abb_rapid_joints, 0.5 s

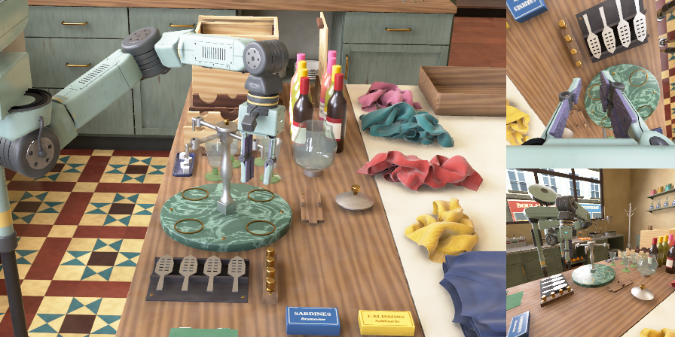R joints -53 111 80 96 62 95 65, 712 -9 208, -5 -10 -99, -93 36 1, 32. Torso joints 617. Base. Camera 708 -1403 858, 0 91 -42, 100 1 2
MoveAbsJ [-53.2,111.3,79.7,95.6,61.8,95.4,64.6], vmax, fine, tool0;
g_MoveTo 31.6;
Set_torso [617.3];
Set_base [0.0,0.0,0.0];

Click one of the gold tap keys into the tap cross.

MoveAbsJ [-40.3,109.3,91.7,97.7,71.0,85.9,39.3], vmax, fine, tool0;
Set_base [0.0,0.2,0.0];
